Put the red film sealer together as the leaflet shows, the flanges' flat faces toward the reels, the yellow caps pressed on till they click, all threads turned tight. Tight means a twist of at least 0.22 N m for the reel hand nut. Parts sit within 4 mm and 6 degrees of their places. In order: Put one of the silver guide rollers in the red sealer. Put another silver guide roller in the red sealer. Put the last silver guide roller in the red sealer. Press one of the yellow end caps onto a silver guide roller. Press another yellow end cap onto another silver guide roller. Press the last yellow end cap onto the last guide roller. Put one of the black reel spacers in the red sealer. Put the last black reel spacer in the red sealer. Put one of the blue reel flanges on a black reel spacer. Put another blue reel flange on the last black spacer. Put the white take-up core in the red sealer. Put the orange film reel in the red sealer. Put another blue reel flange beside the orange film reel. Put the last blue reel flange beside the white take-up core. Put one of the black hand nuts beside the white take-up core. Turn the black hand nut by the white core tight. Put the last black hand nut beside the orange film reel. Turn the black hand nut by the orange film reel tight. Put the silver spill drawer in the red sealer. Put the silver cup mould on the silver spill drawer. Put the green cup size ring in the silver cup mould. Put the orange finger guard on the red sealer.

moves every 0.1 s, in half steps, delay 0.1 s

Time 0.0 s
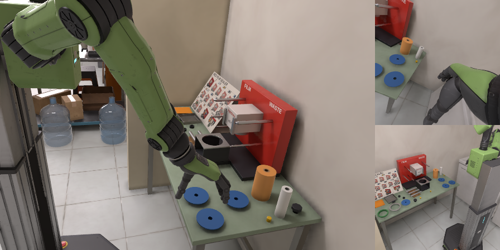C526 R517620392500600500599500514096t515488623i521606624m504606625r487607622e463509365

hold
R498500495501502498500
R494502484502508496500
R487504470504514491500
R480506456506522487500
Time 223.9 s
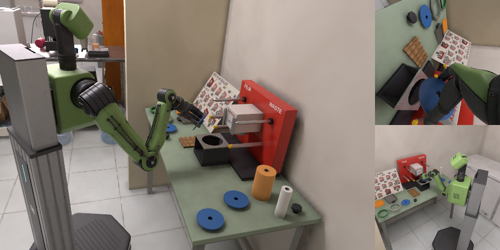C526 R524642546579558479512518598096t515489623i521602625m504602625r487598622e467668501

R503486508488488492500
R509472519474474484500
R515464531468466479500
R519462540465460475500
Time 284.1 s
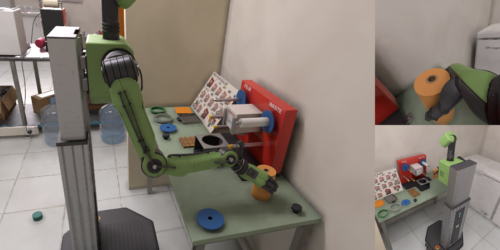C526 R593673481550571550571500429085t515499625i521602625m504595625r488593621e479643459

Rt500504500m500495500r500494500
Rt500499500m500495500r500494500
Rt500504500i500496501m500499500r500503500
R500500500500500500500t500516501i499489503m500496500r500505500
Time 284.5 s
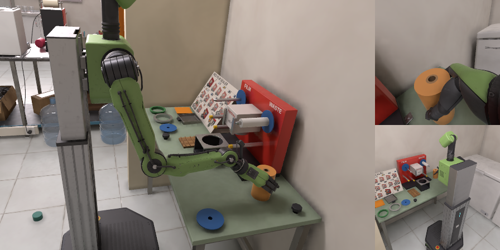C526 R593673481550571550571500429083t515499625i521604625m504591626r488587621e479643459

Rt501528499i499484503m500494499r500504500
Rt501530498i499485502m500491499
Rt501531498m500490499r500495500
Ri500491501m500489499
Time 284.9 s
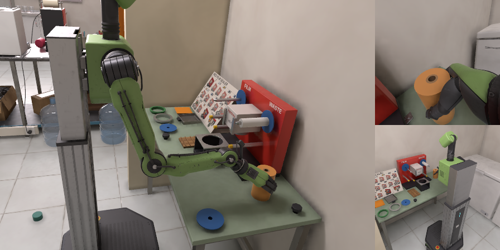C526 R593673482550571550571500429074t516503625i520593627m504591625r488591621e479643459

Ri501493501r500498500
Rr500502500
R501492498
R501482498
R501462498494498499500t500530497r500498500
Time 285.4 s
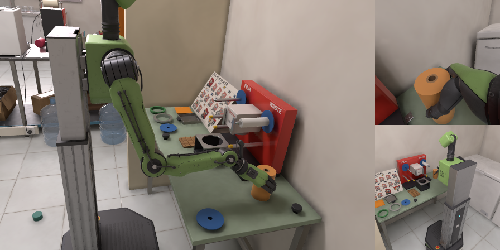C526 R593673482550571550571500429074t515503625i521593627m503591625r488590621e479643459

R499438502487496499500
R496434505478488501500t503529498m501488499
R496452509463476503500
R496474509453468507500
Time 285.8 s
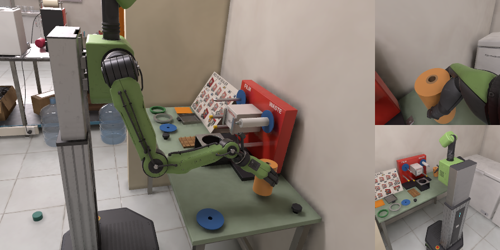C526 R593664481547576545574494433074t513503625i521593627m503592625r488590621e480642458

R497488507450466508500t504529498r500499500
R496494505450464508500
R494496504452464509500
R493494501451464511500
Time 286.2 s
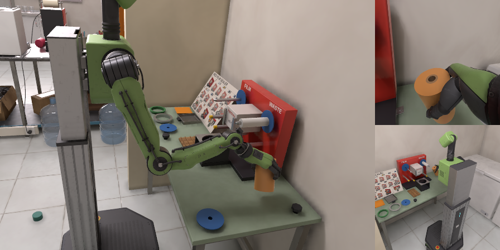C526 R592661482532592521590478462074t515503625i521593627m504591625r488590621e485641461

R494492499451464511500
R493490497453464512500
R494486495453464512500
R492480494454462514500
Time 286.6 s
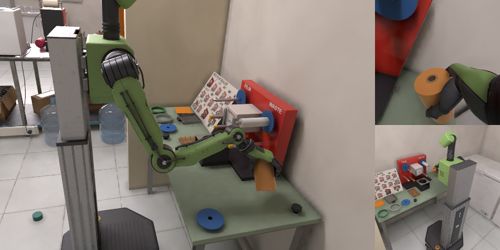C526 R590661480521598494598478496074t516503625i521593627m504591625r488589621e488640463

R489474491454462514500
R489468486454462514500
R487466481454462514500t499529497i500493501r500501500
R485462476456462515500
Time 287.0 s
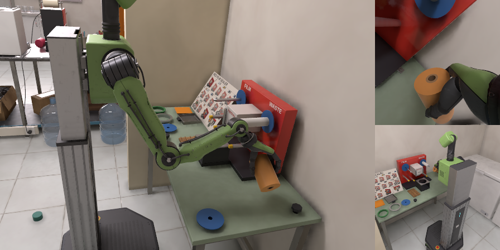C526 R588655476516593466595494530074t517503625i521593627m504591625r488589621e492638465

R482462472455462517500
R481460469455462517500r500499500
R478464466455462517500
R478462461456460515500
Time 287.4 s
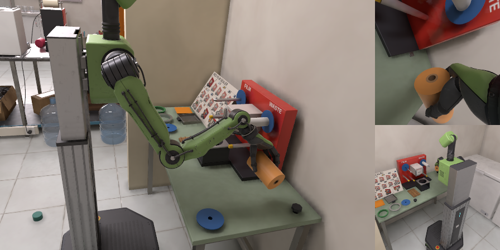C526 R584648469519579442582520554074t517504625i521594627m505592625r488590621e495636463

R479464460456460515500
R479466460455460517500t497528497m499487499
R479466460457462518500
R480466458457462518500
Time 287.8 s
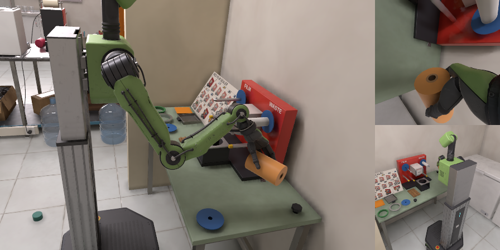C526 R580640460531560426560549564074t516504625i521594627m504592625r488590621e495634459

R478468457457460518500
R479470460457460518500
R480472462457460518500
R482472463457460518500
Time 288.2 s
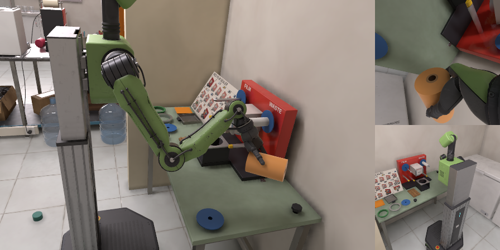C526 R576633452547540422532575558074t515504625i521595627m504592625r488590621e494633453

R481472465459462519500
R483474470461466518500
R485478476467470516500
R490484484477478512500
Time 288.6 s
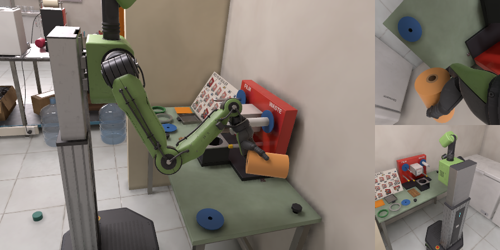C526 R574627445564525428507592538074t515505625i521595627m504593625r488590621e492632447

R494492493489490504500
hold
Rt501527498r500497501
hold
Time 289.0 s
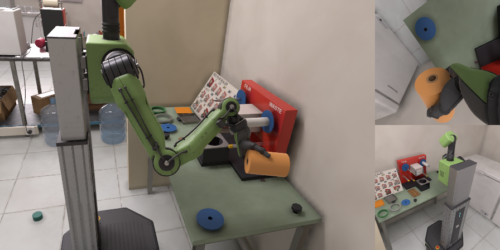C526 R573626444568522430501595531074t514505625i521595627m504593625r487590621e491632446

hold
Rt501527498r501496500
R497496503
hold
Rr500498500
R499496502
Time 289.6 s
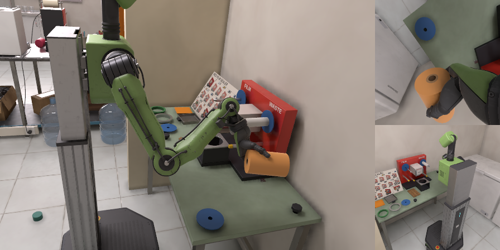C526 R573626444568522430501595531074t515505625i521595627m504593625r487590622e491632446

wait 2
B500500496
B500500488
B500500478
R496496498 B500500470
